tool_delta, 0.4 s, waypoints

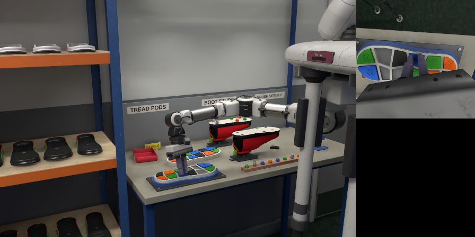R 13 546 1303, 16 97 -19, -76 -1 -65, 13. Base. Camera 597, 0 23 97, 100 2 0

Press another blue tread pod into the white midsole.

R502500491500501500500 B500500500
